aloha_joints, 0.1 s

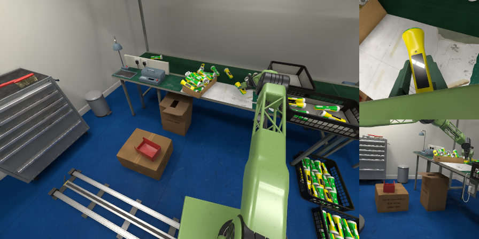R joints 10 74 46 -133 -33 -70, 1281 -121 824, 59 30 -75, 45 -89 -1, 35. Torso joints 675. Base. Camera 18 212 1597, 67 15 -73, 22 -98 0
[0.177, 1.294, 0.811, -2.328, -0.581, -1.230, 0.34, 0.675, 0.000, 0.000, 0.000]

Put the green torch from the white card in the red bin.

[0.185, 1.202, 1.004, -2.163, -0.554, -1.399, 0.23, 0.675, 0.000, 0.000, 0.000]
